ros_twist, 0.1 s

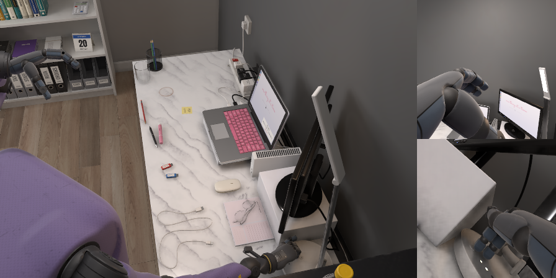R 585 -536 31, 51 -35 -78, 66 -41 62, 0, tips 45 85 67, 26 40 106, 7 40 106. L 329 81 692, 17 -78 -60, -92 8 -37, 83, tips 17 11 104, 26 -92 107, 7 -92 107. Camera -114 -643 1286, 58 38 -73, 55 -84 0

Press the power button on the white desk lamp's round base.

right_twist: {linear: {x: 0.003, y: -0.003, z: 0.018}, angular: {x: 0.00, y: 0.00, z: 0.00}}
right_gripper: {position: 0.000}
right_thumb: {thumb_x: 0.000, thumb_y: 0.000, thumb_z: 0.000}
right_index: {index_x: 0.000, index_y: 0.000, index_z: 0.000}
right_middle: {middle_x: 0.000, middle_y: 0.000, middle_z: 0.000}
left_twist: {linear: {x: 0.000, y: 0.000, z: 0.000}, angular: {x: 0.00, y: 0.00, z: 0.00}}
left_gripper: {position: 0.083}
left_thumb: {thumb_x: 0.000, thumb_y: 0.000, thumb_z: 0.000}
left_index: {index_x: 0.000, index_y: 0.000, index_z: 0.000}
left_middle: {middle_x: 0.000, middle_y: 0.000, middle_z: 0.000}
